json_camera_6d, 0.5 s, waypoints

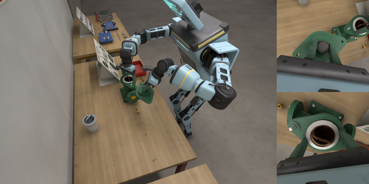R -74 -108 1200, 4 72 70, -78 -41 47, 91. L 38 -30 972, -51 54 67, 20 -68 70, 31. Base. Camera 1703, -5 -72 -69
{"right": {"position": [-0.074, -0.108, 1.200], "rotation": [-0.621, 0.566, -0.542, -0.782, -0.409, 0.470], "gripper": 0.091}, "left": {"position": [0.038, -0.030, 0.972], "rotation": [-0.836, -0.491, -0.245, 0.195, -0.683, 0.704], "gripper": 0.031}, "base": [0.000, 0.000, 0.000]}

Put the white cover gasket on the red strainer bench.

{"right": {"position": [-0.075, -0.133, 1.176], "rotation": [-0.627, 0.566, -0.536, -0.778, -0.413, 0.474], "gripper": 0.082}, "left": {"position": [0.038, -0.031, 0.970], "rotation": [-0.834, -0.493, -0.249, 0.192, -0.682, 0.706], "gripper": 0.000}, "base": [0.000, 0.000, 0.000]}
